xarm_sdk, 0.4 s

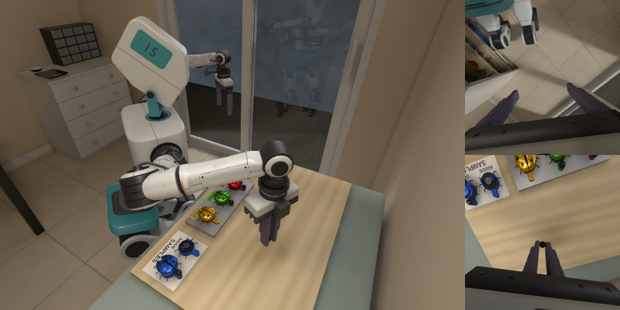R 213 -612 99, 1 -2 -100, 99 15 0, 16. L 440 201 89, 0 0 -100, 0 100 0, 128. Base. Camera -49 -956 672, 34 74 -58, 91 -42 -1
right.set_servo_cartesian([213.4, -612.1, 98.7, 179.8, 1.1, 98.5])
right.set_gripper_position(105)
left.set_servo_cartesian([439.8, 200.6, 88.6, -180.0, -0.1, -180.0])
left.set_gripper_position(850)
base.move(0.0, 0.0, 0.0)

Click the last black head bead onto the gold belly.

right.set_servo_cartesian([159.2, -502.8, 96.9, 179.9, 0.0, 117.9])
right.set_gripper_position(0)
left.set_servo_cartesian([439.9, 200.5, 88.7, -180.0, 0.0, -180.0])
